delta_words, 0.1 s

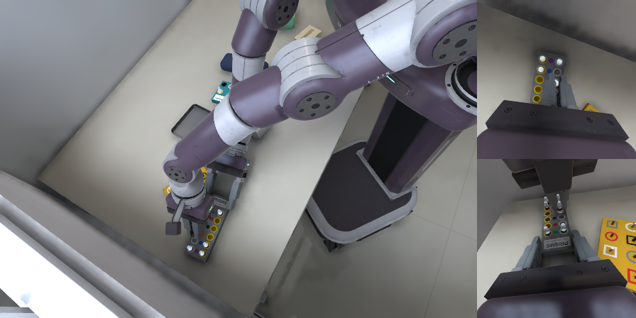R -163 702 260, -34 45 -83, -92 0 38, 60. L -214 683 180, -15 93 -34, -93 -1 38, 10. Camera 722, -14 87 47, 99 16 0

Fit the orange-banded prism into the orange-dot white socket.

R right 1 down 6 away 1 tipaway 1 close 10 L down 2 tipaway 0 close 5
